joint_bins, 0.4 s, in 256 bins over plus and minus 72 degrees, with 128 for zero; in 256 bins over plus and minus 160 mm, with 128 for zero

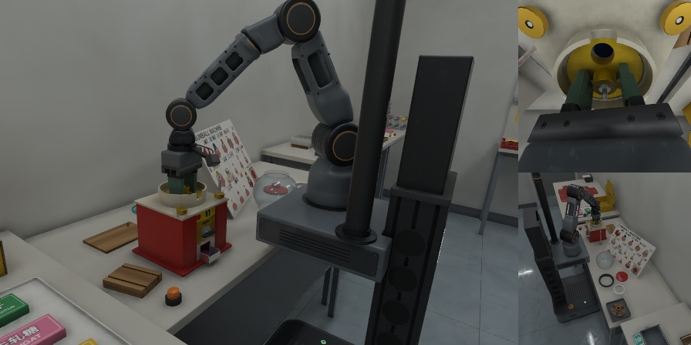R joints -43 20 116 0 44 35, 351 273 173, 0 0 -100, -14 99 0, 40. Torso joints 475. Base. Camera -221 855 464, 50 -82 -29, -85 -53 5

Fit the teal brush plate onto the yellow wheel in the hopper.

128 125 127 128 131 128 125 128 128 128 128
